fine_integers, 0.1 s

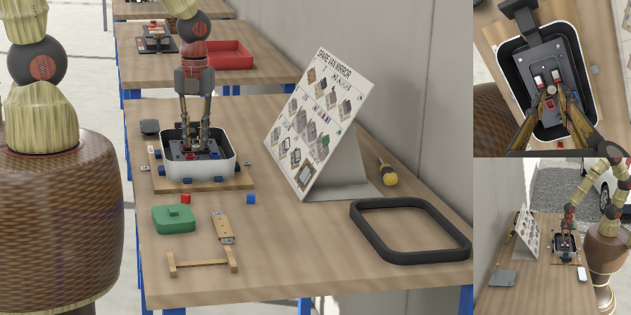R 395 -49 76, 0 0 -100, 77 -64 0, 27. Base. Camera -467 -1617 658, 50 80 -33, 85 -53 1
39528,-4918,7579,28419,13343,16,2666,0,0,0

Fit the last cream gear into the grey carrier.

39424,-4893,9543,28424,13333,22,2665,19,10,1
